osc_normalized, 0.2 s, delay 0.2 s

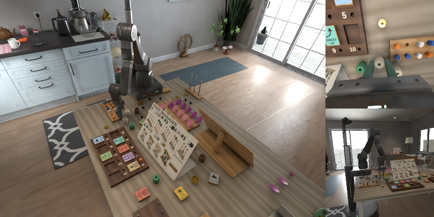R 282 -333 105, 1 0 -100, -100 -2 -1, 32. Base. Camera 1301 -629 1042, -63 42 -65, 53 84 3

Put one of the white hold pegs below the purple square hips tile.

[-0.325, 0.024, -0.034, 0.000, 0.000, 0.000, 0.43, 0.000, 0.000, 0.000]
